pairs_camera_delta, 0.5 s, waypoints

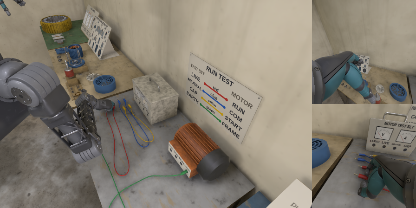R -319 30 1250, -13 41 90, 95 -20 23, 12, tips 17 27 106, 18 66 107, 6 43 74, -10 41 66. L -751 -515 1033, 51 61 61, -24 78 -58, 96, tips 15 12 123, 21 -106 124, 4 -106 125, -13 -107 122. Base. Camera 840, 0 -76 -65

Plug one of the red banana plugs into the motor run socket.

R: position x=+7 y=+7 z=+8 grip=+1 thumb thumb_x=+0 thumb_y=+0 thumb_z=+0 index index_x=+0 index_y=+0 index_z=+0 middle middle_x=+0 middle_y=+0 middle_z=+0 ring ring_x=+0 ring_y=+0 ring_z=+0 | base forward=+0 left=+0 turn_left=+0.0
